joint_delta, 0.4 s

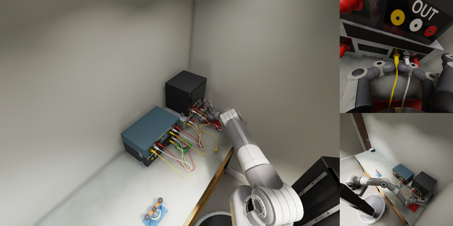R joints 73 84 -31 59 112 64 -73, 255 -849 43, 64 -63 -45, -55 -78 31, 5, tips 0 -15 157, 30 117 163, 0 13 158, -30 119 162. Torso joints 822. Base. Camera 379 270 1017, 10 -74 -67, -99 -13 -1

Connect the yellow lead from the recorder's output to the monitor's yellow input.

R486431452570398552534517t500492502i500508494m500509501r500506495 T497 B500500499
